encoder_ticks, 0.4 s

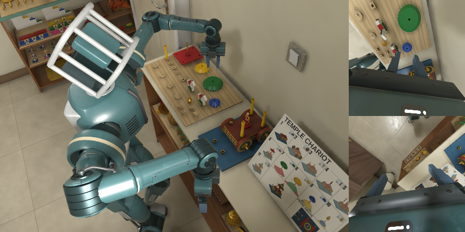R joints -22 135 28 113 -52 74 -143, 392 -277 345, 0 0 -100, 0 100 0, 110. L joints 73 83 -68 105 89 -96 -72, 393 445 230, 0 1 -100, 100 -6 0, 34. Torso joints 444. Base. Camera 432 -731 1238, -14 64 -76, 99 11 -9
1799,3583,2370,3332,1462,2894,424,110,2883,2989,1270,3240,3057,961,1228,34,444,0,0,2048

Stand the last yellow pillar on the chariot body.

1799,3584,2370,3332,1462,2894,424,110,2841,3198,1227,3257,3107,1058,1287,34,444,0,0,2048
